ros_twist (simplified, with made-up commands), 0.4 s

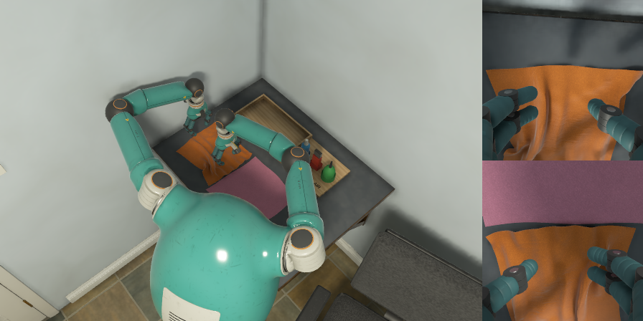R 430 189 78, 0 0 -100, -90 43 1, 52, tips 0 -35 145, 12 34 146, -12 34 147. L 513 354 79, -1 1 -100, 91 -42 -1, 52, tips 0 35 146, 12 -34 147, -12 -34 147. Base. Camera -445 -296 1550, 50 24 -83, 41 -91 -2

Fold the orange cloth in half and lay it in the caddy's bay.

right_twist: {linear: {x: 0.000, y: -0.001, z: -0.110}, angular: {x: 0.00, y: 0.03, z: 0.00}}
right_gripper: {position: 0.052}
right_thumb: {thumb_x: 0.000, thumb_y: 0.000, thumb_z: 0.000}
right_index: {index_x: 0.000, index_y: 0.000, index_z: 0.000}
right_middle: {middle_x: 0.000, middle_y: 0.000, middle_z: 0.000}
left_twist: {linear: {x: -0.001, y: 0.001, z: -0.110}, angular: {x: 0.02, y: 0.02, z: -0.02}}
left_gripper: {position: 0.052}
left_thumb: {thumb_x: 0.000, thumb_y: 0.000, thumb_z: 0.000}
left_index: {index_x: 0.000, index_y: 0.000, index_z: 0.000}
left_middle: {middle_x: 0.000, middle_y: 0.000, middle_z: 0.000}
cmd_vel: {linear: {x: 0.000, y: 0.000}, angular: {z: 0.000}}
